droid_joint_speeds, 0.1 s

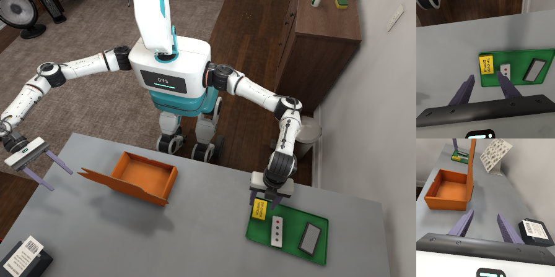R joints 102 48 -100 56 -31 68 -82, 644 -237 157, 30 78 -55, 95 -25 17, 70. L joints 97 71 -76 78 86 -99 11, 504 514 109, 21 2 -98, -7 100 0, 66. Torso joints 212. Base. Camera 731 398 934, -46 -17 -87, -29 96 -3

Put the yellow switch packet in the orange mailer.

[0.00, -0.01, 0.00, 0.00, 0.00, 0.00, 0.00, 0.45, -0.35, 0.11, -0.05, 0.03, 0.02, 0.40, -0.20, 0.48, 0.001, 0.000, 0.000, 0.00]
